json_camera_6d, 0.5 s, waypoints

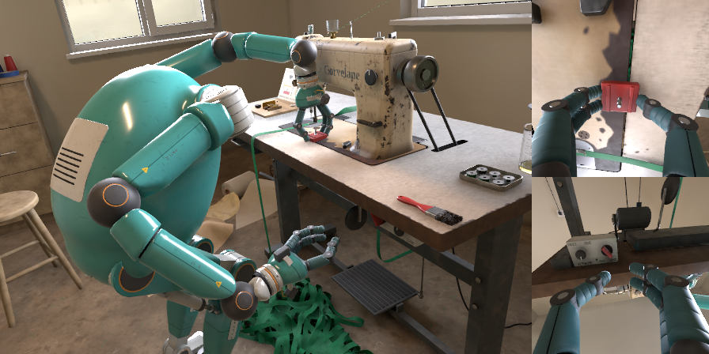R 131 134 869, 78 -44 45, -59 -26 76, 26, tips 0 -22 145, 12 21 147, -12 21 147. L 146 -129 1186, 18 88 43, -87 35 -35, 44, tips 0 30 145, 12 -31 146, -12 -31 147. Base. Camera 1150, -11 -91 -40
{"right": {"position": [0.131, 0.134, 0.869], "rotation": [0.220, 0.860, 0.462, -0.590, -0.260, 0.764], "gripper": 0.026, "thumb": [0.000, -0.022, 0.145], "index": [0.012, 0.021, 0.147], "middle": [-0.012, 0.021, 0.147]}, "left": {"position": [0.146, -0.129, 1.186], "rotation": [0.458, 0.315, -0.831, -0.870, 0.350, -0.347], "gripper": 0.044, "thumb": [0.000, 0.030, 0.145], "index": [0.012, -0.031, 0.146], "middle": [-0.012, -0.031, 0.147]}, "base": [0.000, 0.000, 0.000]}

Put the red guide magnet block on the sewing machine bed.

{"right": {"position": [0.131, 0.134, 0.869], "rotation": [0.220, 0.859, 0.462, -0.590, -0.260, 0.764], "gripper": 0.026, "thumb": [0.000, -0.022, 0.146], "index": [0.012, 0.021, 0.147], "middle": [-0.012, 0.021, 0.147]}, "left": {"position": [0.147, -0.127, 1.187], "rotation": [0.455, 0.316, -0.833, -0.871, 0.354, -0.341], "gripper": 0.029, "thumb": [0.000, 0.006, 0.137], "index": [0.012, -0.011, 0.141], "middle": [-0.012, -0.010, 0.141]}, "base": [0.000, 0.000, 0.000]}
